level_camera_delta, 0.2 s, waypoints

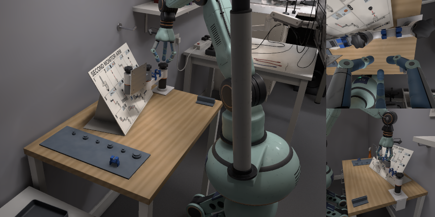R 25 523 1444, -4 99 -12, 91 9 41, 34, tips 0 -26 145, 21 12 145, -21 12 145. Base. Camera 1529, 2 48 88, 100 -5 0

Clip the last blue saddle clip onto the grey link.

R496491445493491503508t500497501i504502502m496502501 B500500500
